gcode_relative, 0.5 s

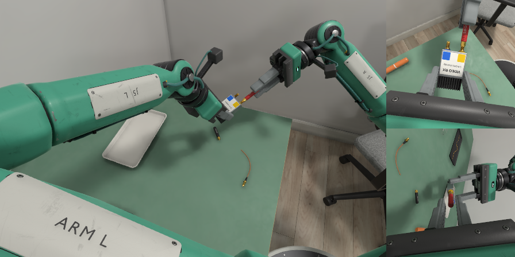R 553 116 943, -26 88 -40, -17 37 91, 20. L 538 211 911, 19 -59 -78, -96 -28 -2, 43. Camera 130 360 1392, 60 -10 -79, -22 -97 -4

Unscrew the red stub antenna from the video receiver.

T1 G91 G1 X-0.1 Y0.1 Z0.1 A-34.7 B45.0 C-40.8 S19.7
T2 G91 G1 X0.0 Y0.0 Z0.0 A0.0 B0.0 C0.0 S33.3
